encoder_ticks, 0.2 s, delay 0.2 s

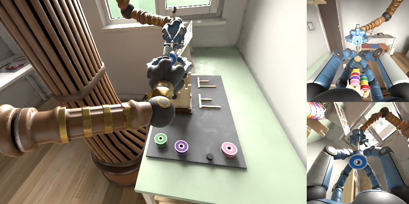R joints 97 55 -126 107 144 -60 -110, 434 -147 336, 4 100 2, 0 -2 100, 52, tips 0 -33 179, 34 0 179, 0 38 179, -37 0 178. L joints -87 -42 58 110 126 -58 40, 440 34 338, -4 -100 -2, -71 2 71, 16, tips 0 17 178, 18 0 179, 0 -18 178, -18 0 179. Torso joints 542. Base. Camera 470 -690 602, -17 73 -66, 99 13 -11
3157,2668,610,3270,3690,1364,793,52,0,-33,179,34,0,179,0,38,179,-37,0,178,1064,1571,2702,3303,3480,1383,2505,16,0,17,178,18,0,179,0,-18,178,-18,0,179,542,0,0,2048

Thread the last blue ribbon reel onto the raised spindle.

3172,2653,596,3269,3687,1369,786,38,0,-21,174,16,1,172,-1,19,171,-21,0,171,1063,1571,2703,3302,3480,1382,2505,1,0,2,169,-6,1,165,0,5,164,5,1,165,542,0,0,2048
